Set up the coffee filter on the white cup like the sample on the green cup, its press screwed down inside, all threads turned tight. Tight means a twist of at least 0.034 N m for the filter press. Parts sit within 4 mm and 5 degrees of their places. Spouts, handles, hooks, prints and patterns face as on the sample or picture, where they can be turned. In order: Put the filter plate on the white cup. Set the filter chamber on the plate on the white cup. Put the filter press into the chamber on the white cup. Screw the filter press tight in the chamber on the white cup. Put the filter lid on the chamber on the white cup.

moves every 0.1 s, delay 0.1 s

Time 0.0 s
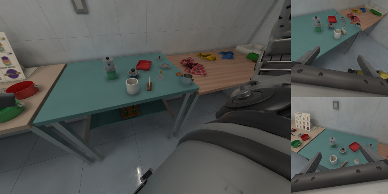C544 R521493347438540567567483572110e595530318 L436526284544554572584503447110e383547202

hold
R500498500 L500498500
R500492500e500492500 L500492500e500492500
R500484500e499485501 L500485500e500484499
R500478500e500478500 L500478500e500479500
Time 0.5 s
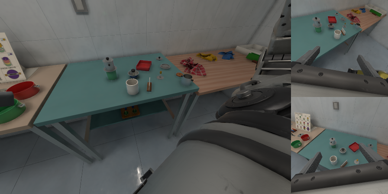C544 R521492347438540567567483572110e595530318 L436525284544554572584503446110e383547203

R500474500e503472497 L500474500e500476503
R500473500e503471496 L500473500e500475503
R500477500e500477499 L500477500e500477500
R500479500e499480501 L500479500e500478499
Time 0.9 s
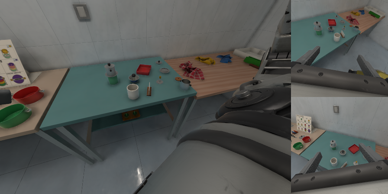C544 R521491347438541567567483572110e596528317 L436524284544554572584503447110e383547203

R500478500e500478500 L500478500e500478500
R500479500e500479500 L500478500e500478500
R500479500e500479500 L500478500e500479500
R500481500e498483502 L500482500e500480498
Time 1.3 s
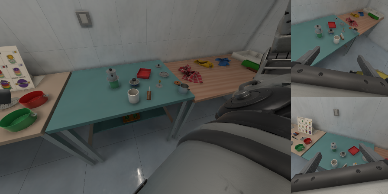C544 R521491347438541567567483573110e596528317 L436524284544554572584503447110e383546203

R500486500e496489505 L500487500e501484496
hold
hold
hold
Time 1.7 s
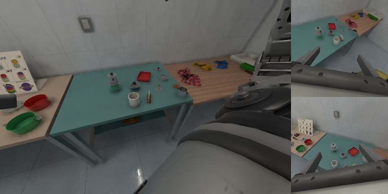C544 R521494347438540567567483573110e595531319 L436526284544554572584503446110e384548202

hold
hold
hold
B500500495
B501500485
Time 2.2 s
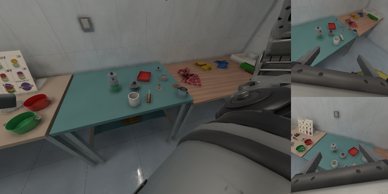C544 R521493347438540567567483572110e596531318 L436526284544554572584503447110e384548203

B502500474
R501500500 L501500501 B502500465
R501500500 B503500456
B503500447
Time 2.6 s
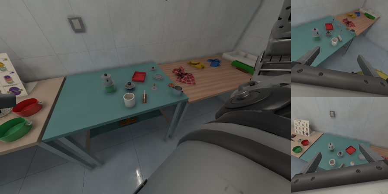C544 R521493347438541567567483572110e597531317 L436526284544554572584503446110e383548205

B504500439
R501500500 B504500432
B505499427
B505499424
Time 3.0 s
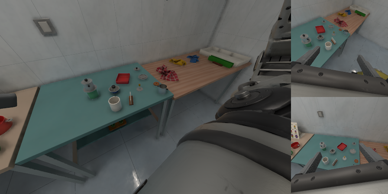C544 R522493347438540567567483572110e598531316 L436526284544554572584503446110e383548206

L501499501 B505500421
B505500420
B505500420
B504499421
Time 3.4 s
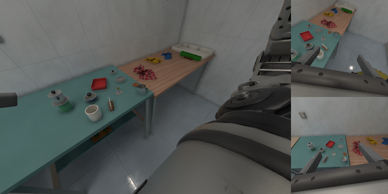C544 R522493347438540567567483573110e595531319 L436526284544554572584503446110e384548203

B504499424
B504500429
B504500435
B504500442
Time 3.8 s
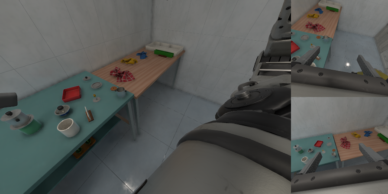C544 R522493347438540567567483573110e597531317 L436526284544554572584503446110e383548206

B504500449
B503500458
R499500500 L499500499 B502500467
B501500478
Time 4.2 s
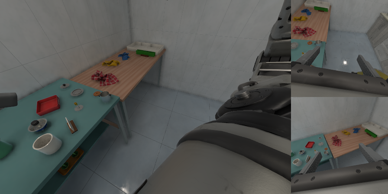C544 R522493347438540567567483573110e596531318 L436526284544554572584503446110e383548204

R499500500 B500500488
L499500499 B503500499
R499500500 B511500508
B523500516
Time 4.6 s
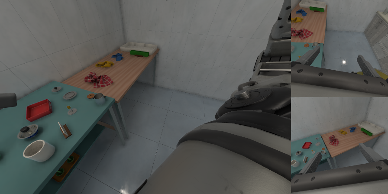C544 R521493347438540567567483573110e595531319 L436526284544554572584503446110e383548203

B535501523
B545501529
R498500501 L498501501 B553501535
R498500501 B560502539
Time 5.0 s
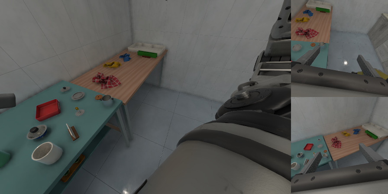C544 R521493347438540567567483572110e592531322 L436526284543554572584504447110e382548203

B564503542
B566503544
B565503544
B562502542
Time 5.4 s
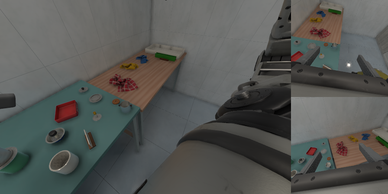C544 R521493347438541567567483573110e591530322 L436526284544554572584503447110e382548203

B557502538
B550502533
B541501528
B531501521
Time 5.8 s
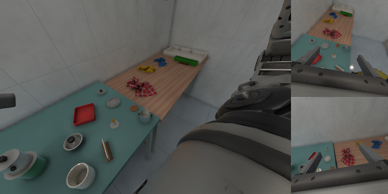C544 R521493347438541567567483573110e595530318 L436526284544554572584503446110e384548202

B520500513
R503499498 L502499499
hold
hold
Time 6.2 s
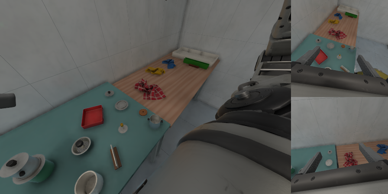C544 R521493347438541567567483572110e596531318 L436526284544554572584503446110e384548202

hold
hold
hold
hold
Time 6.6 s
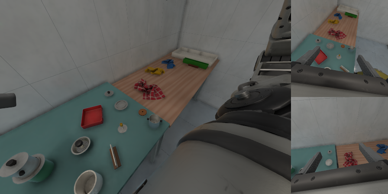C544 R521493347438540567567483572110e595531318 L436526284544554572584503447110e384548202

hold
R499501501
R498502503499500500500
R497504505498500501500
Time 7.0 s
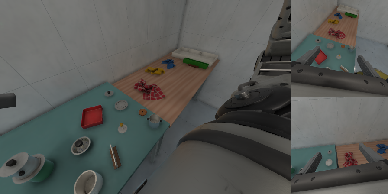C544 R521493347438540567567483572110e595531318 L436526284544554572584503447110e384548202

R495507508496500501500
R493510511495500501500
R491513513495500501500e496507505
R488516515494500502500e493509507
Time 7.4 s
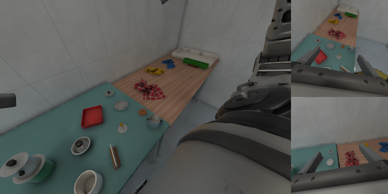C544 R519497351437544564567488573110e594532319 L436526284544554572584503447110e384548202

R486519517493500502500e492509507
R484522518492500502500e491508507
R482525518491500501500e492508507
R479529519491500501500e491508507
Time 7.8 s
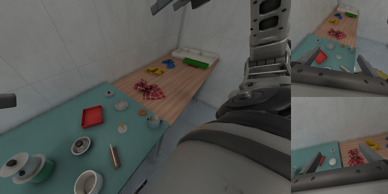C544 R512506358436549559567498574110e591536322 L436526284544554572584503447110e384548202

R476533519491500500500e488510509
R474536517490500500500e488511509
R472539515490500500500e488510508
R471543513491500498500e488509508
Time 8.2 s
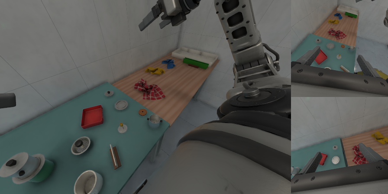C544 R503518365436556552567508574110e587539325 L436526284544554572584503447110e384548202

R470545510492499497500e487509508
R469547508492499497500e486509508
R469549505492499496500e483508509
R469551501493498495500e485507508
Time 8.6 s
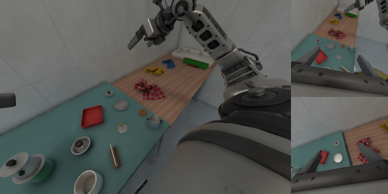C544 R490538370438565544567515573110e581543329 L436526284544554572584503447110e384548202

R470552497494498495500e485508507
R473552495495498494500e484506507
R475551492496497494500e483504507
R477549491497497493500e484503507
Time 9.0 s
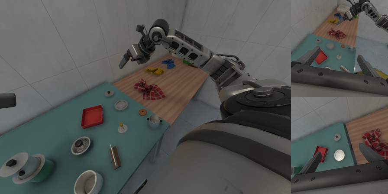C544 R475563369443574535566516574110e572547333 L436526284544554572584503447110e384548202

R480548489498496493500e485503506
R484546488498496493500e485503505
R487543488499496493500e486502505
R490540488500496493500e486500505
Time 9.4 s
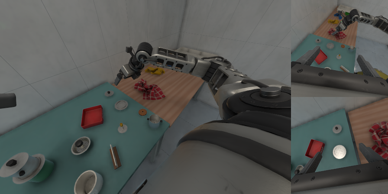C544 R467583364449581529563512577110e565548335 L436526284544554572584503447110e384548202

R492537489500496494500e488500504
R495533490500497494500e489501503
R497530491501497495500e490500503
R498525492501497495500e491499503
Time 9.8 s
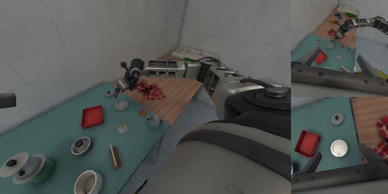C544 R464599359456585527560505580110e560548337 L436526284544554572584503447110e384548202

R499521493501497496500e492500502
R499516495501498497500e494498502
R501513496500498497500
R501508497
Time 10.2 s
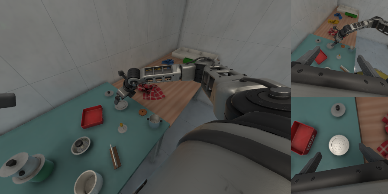C544 R464607357459587527557501582110e557548338 L436526284544554572584503447110e384548202

R500504498
hold
hold
R495510502501500500500
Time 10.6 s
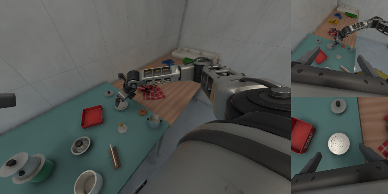C544 R464609356460588526556501583110e557548338 L436526284544554572584503447110e384548202

R490520504
R488526505
R488525506
R490522506
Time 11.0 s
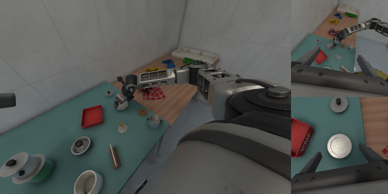C544 R460617358460588527556500583110e551553337 L436526284544554572584503447110e384548202

R492517505
R495512503
R497508502
hold
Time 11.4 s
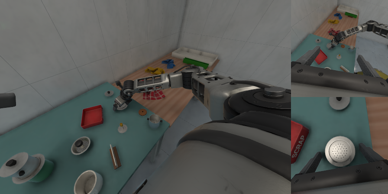C544 R457624360460588527556500583110e548555337 L436526284544554572584503447110e384548202

hold
R499499500500500500475
hold
hold
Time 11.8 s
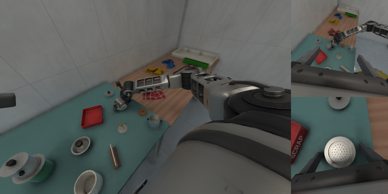C544 R457625360460588527556500583102e547556337 L436526284544554572584503446110e384548202

R500500500
hold
R500500500500500500496
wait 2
R499485492500496500500e503490503
R498471482500492500500
R497466469500487500500
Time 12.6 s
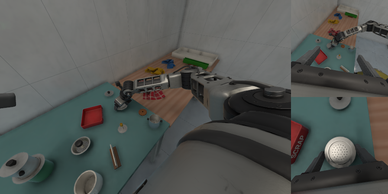C544 R456623359460588526554500584088e547554337 L436526284544554572584503446110e384548202

R496471457500483499500
R495476450500481500500
R495483447500481500500
R495488445500481500500
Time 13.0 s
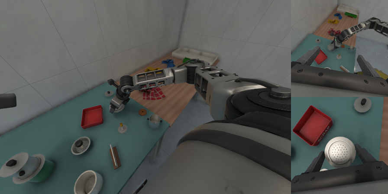C544 R455610342455588517533499594088e550550338 L436526284544554572584503446110e384548202

R494491444500481500500
R495492443499481500500e487498502
R495493444499480500500
R495493444500480500500
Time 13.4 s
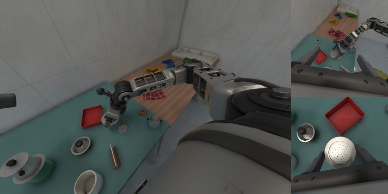C544 R453605318452588503506499600088e547549339 L436526284544554572584503447110e384548202

R496493444500481500500
R496493445500482500500
R496493448500482500500
R497495457500485500500
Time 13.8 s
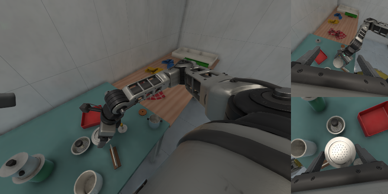C544 R451602291453588488474499596088e534551338 L436526284544554572584503447110e384548203

R498496469499490500500
R499498484499495500500
hold
hold
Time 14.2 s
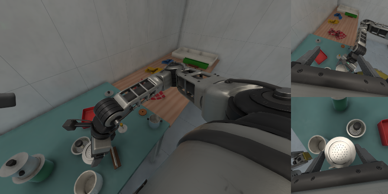C544 R450600280455588482461499592088e529552337 L436526284544554572584503446110e384548203

hold
hold
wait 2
R499500488e488499497
R497500474
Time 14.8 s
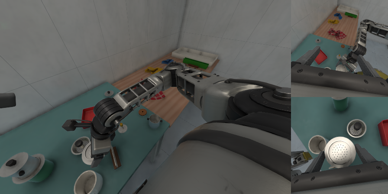C544 R450600279455588482462499592088e529552337 L436526284544554572584503446110e384548202

R496500465
R496501462500500499500
R497503465
R497505472
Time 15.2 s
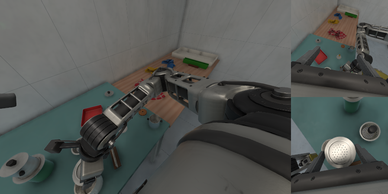C544 R449601264456588482461500592088e518555333 L436526284544554572584503447110e384548202

R498508482
R499510490
R500510496
R500509499
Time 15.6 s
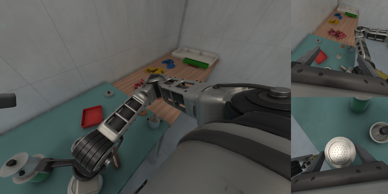C544 R448605257456588482461500592088e511560328 L436526284544554572584503447110e384548202

R500507501
R500506501
R500505500
R500504500
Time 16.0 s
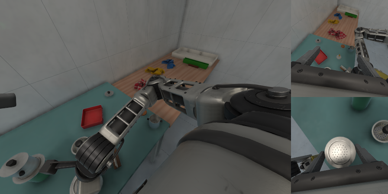C544 R448608257456588482461500592088e512562328 L436526284544554572584503446110e384548202

hold
hold
R500500500
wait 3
R500500500500500500518
hold
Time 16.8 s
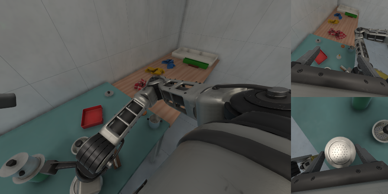C544 R448608257456588482461500592089e512562328 L436526284544554572584503447110e384548202

hold
hold
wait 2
R507488503
R514477509
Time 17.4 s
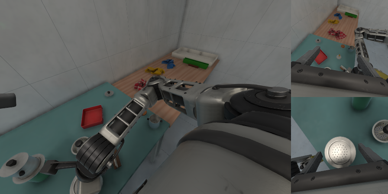C544 R448607257456588482461500592106e512561328 L436526284544554572584503447110e384548202

R517478522500502500500
R516485535500504499500
R515493545500506499500
R513498549500507499486
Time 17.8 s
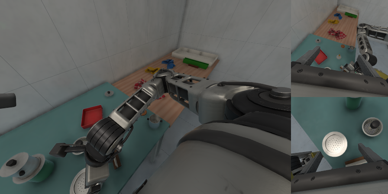C544 R454599266456588483464500593106e521556334 L436526284544554572584503446110e384548202

R513502550501507499500e547485511
R514503550501507499500e546484507
R518504549500507499500e549486503
R523504547500507499500e549488498
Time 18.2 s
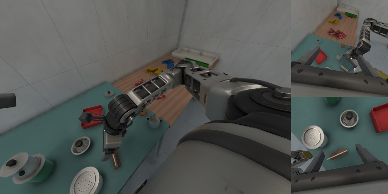C544 R461600290455589489475500597092e547548339 L436526284544554572584503446110e384548202

R529504542500507499500e550488494
R535503536500507499500e552486490
R541503531501506499500
R544503528501506499500
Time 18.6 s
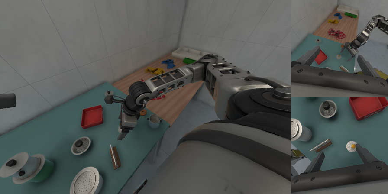C544 R472601306455589492484500599092e564544337 L436526284544554572584503446110e384548202

R546503524500507499500
R547502521500507499500
R548502517500507499500
R549502515500507499500
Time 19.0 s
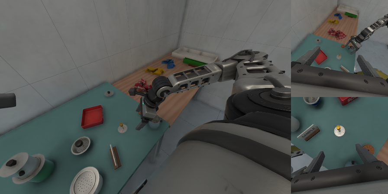C544 R492602317456590497494500600092e586537326 L436526284544554572584503446110e384548202

R548502513500506499500
R546502511500506499500
R537501508500505499500
R527501505500504500500
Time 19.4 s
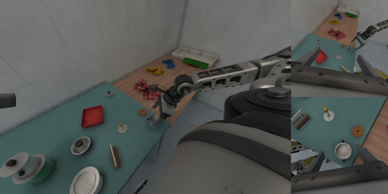C544 R515603323457590502505500600092e604525306 L436526284544554572584503446110e384548202

R514501503
hold
R500500500
Re501504499
